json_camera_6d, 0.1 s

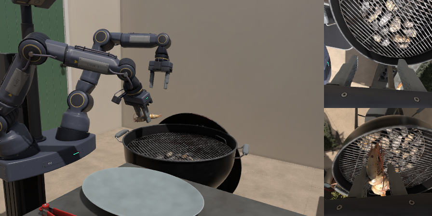R -70 42 1137, 27 82 51, -75 -15 64, 30. L -18 -109 1391, -12 99 -1, 91 10 -40, 66. Camera 1255, 2 -98 -21
{"right": {"position": [-0.070, 0.042, 1.137], "rotation": [-0.603, 0.555, -0.573, -0.752, -0.155, 0.641], "gripper": 0.030}, "left": {"position": [-0.018, -0.109, 1.391], "rotation": [0.393, 0.059, 0.918, 0.912, 0.102, -0.397], "gripper": 0.066}}

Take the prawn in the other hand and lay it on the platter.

{"right": {"position": [-0.071, 0.053, 1.089], "rotation": [-0.712, 0.520, -0.473, -0.633, -0.182, 0.753], "gripper": 0.023}, "left": {"position": [-0.017, -0.109, 1.393], "rotation": [0.394, 0.055, 0.917, 0.912, 0.102, -0.398], "gripper": 0.066}}
